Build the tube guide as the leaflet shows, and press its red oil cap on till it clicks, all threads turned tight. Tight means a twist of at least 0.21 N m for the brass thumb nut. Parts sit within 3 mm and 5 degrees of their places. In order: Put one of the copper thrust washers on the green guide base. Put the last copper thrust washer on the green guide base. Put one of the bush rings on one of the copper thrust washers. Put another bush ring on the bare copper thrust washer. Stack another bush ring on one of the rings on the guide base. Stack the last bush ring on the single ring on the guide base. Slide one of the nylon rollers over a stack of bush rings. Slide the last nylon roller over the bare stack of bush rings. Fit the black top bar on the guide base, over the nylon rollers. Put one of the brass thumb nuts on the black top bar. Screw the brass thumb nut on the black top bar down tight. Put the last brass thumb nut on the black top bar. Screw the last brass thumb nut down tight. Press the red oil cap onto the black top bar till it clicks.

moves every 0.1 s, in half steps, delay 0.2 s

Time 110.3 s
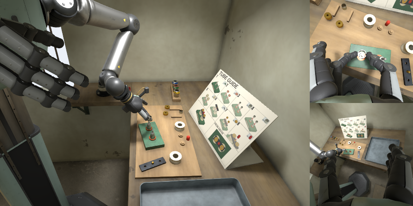C533 R463534324565561546546517413126t500425645i523574647m500574647r477574647e371520240 L494649439557579522536500407018t500520645i523413640m500484647r477413640e470557493

L496532498e473542501
L495530502e465538508
L497520503e473524507
L497514501e478516505
L498512499e481514502
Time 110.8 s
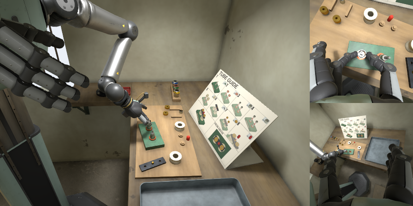C533 R463534324565561546546517413126t500425645i523574647m500574647r477574647e371520240 L494656439557579522536500407018t500520645i523413640m500484647r477412640e466565493

L498514499e484514501
L498516499e484514501
hold
L496502500
hold
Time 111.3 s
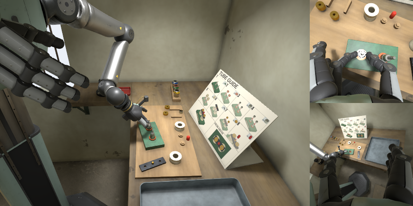C533 R463534324565561546546517413126t500425645i523574647m500574647r477574647e371520240 L494660438557579522536500407018t500520645i523413640m500484647r477413640e462568494

hold
L497496501t500496499m500504499
Lt500499500m500502500e496504498
L498496499t500501500m500499500
L497496501e494510495
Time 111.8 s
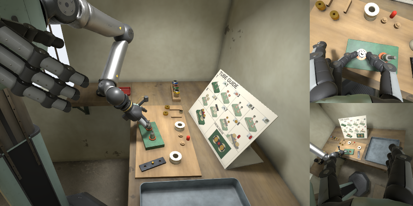C533 R463534324565561546546517413126t500425645i523574647m500574647r477574647e371520240 L494660439557579522536500407018t500520645i523413640m500484647r477412640e461568494

L497494501t500501500m500499500e493510497
L497492501t500501500m500499500e496504500
L499474502500502500500t500503500m500497500e498488510
L503458503500506500500t500505500i500495497m500494500r500495497e490474522
L503466503499508502500i500490493r500490493e472468533
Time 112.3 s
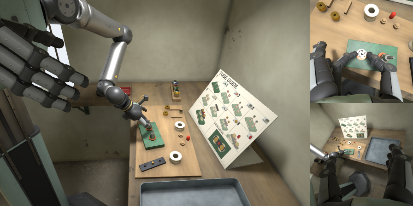C533 R463534324565561546546517413126t500425645i523574647m500574647r477574647e371520240 L494657439557579521535500406022t500522645i523413640m500482647r477412640e460568495

L502482505499510502500t500502500i500488492r500489492e459466541
L500488504499512502500i500490492r500490492e457468537
L501490498497514503500i500493495e449482530
L503490499499512502500i500497497r500496496e437496528
L503488508499512502500r500497498e431500526
